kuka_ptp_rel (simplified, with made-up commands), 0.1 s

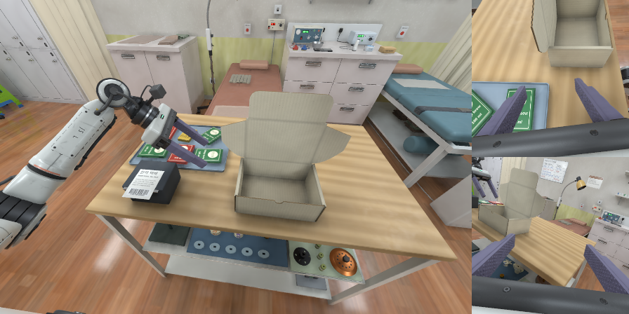R joints -41 23 70 107 -48 83 -82, 274 -465 950, 83 56 -7, 56 -82 13, 128. L joints 46 44 -26 93 -90 87 -45, 530 192 911, 19 -66 -73, -97 -26 -1, 89. Torso joints 294. Base. Head 11 43. Camera 151 16 1268, 72 14 -68, 19 -98 0

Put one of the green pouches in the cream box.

L: PTP_REL {A1 4.91, A2 -2.39, A3 -3.24, A4 -6.52, A5 -2.30, A6 2.91, A7 -3.13}
